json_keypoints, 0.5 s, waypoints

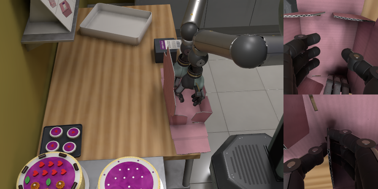R 544 -88 856, 23 1 -97, 13 99 4, 0, tips 0 -9 143, 23 4 147, 0 5 146, -23 6 145. L 506 75 935, 7 1 -100, 100 2 7, 34, tips 0 27 145, 23 -25 147, 0 -25 147, -23 -25 146. Base. Camera 736 1036 1992, -2 -69 -73, -100 5 -2
{"right": {"points": [516.9, -89.2, 972.4, 543.0, -98.3, 855.2, 545.6, -78.5, 855.9], "thumb": [0.0, -9.5, 143.5], "index": [23.0, 4.4, 146.7], "middle": [0.0, 5.0, 145.8], "ring": [-23.0, 5.6, 145.4]}, "left": {"points": [496.8, 74.5, 1054.5, 532.4, 76.0, 936.8, 478.8, 74.9, 932.9], "thumb": [0.0, 26.7, 145.0], "index": [23.0, -24.9, 146.7], "middle": [0.0, -24.8, 146.6], "ring": [-23.0, -25.4, 146.4]}, "base": [0.0, 0.0, 0.000]}

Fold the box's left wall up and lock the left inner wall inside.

{"right": {"points": [516.8, -90.9, 958.0, 541.6, -100.4, 840.5, 544.1, -80.6, 841.1], "thumb": [0.0, 10.2, 133.7], "index": [23.0, -8.5, 140.9], "middle": [0.0, -5.5, 141.5], "ring": [-23.0, -3.5, 141.7]}, "left": {"points": [485.5, 101.0, 1054.0, 526.6, 97.4, 937.1, 464.3, 95.8, 931.9], "thumb": [0.0, 31.7, 145.0], "index": [23.0, -29.9, 146.7], "middle": [0.0, -30.8, 146.6], "ring": [-23.0, -30.4, 146.4]}}
